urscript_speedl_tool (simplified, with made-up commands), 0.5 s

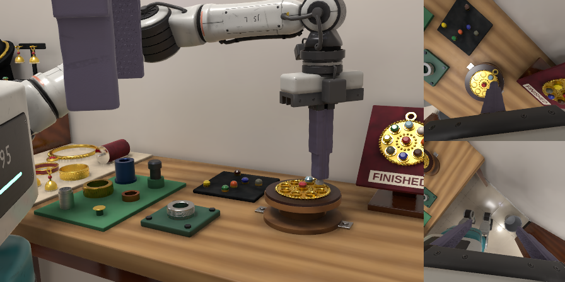R -63 28 301, 0 100 0, 5 0 -100, 128. L 175 249 766, 0 100 0, 94 -1 34, 0. Base. Camera 331, -1 24 97, 100 3 0

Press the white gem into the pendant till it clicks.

right: speedl(in_tool([0.000, 0.000, 0.000, 0.00, 0.00, 0.00]), a=5)
right: rq_move(0)
left: speedl(in_tool([0.000, 0.000, 0.010, 0.00, 0.00, 0.00]), a=5)
left: rq_move(255)
set_base([0.000, 0.000, 0.000])
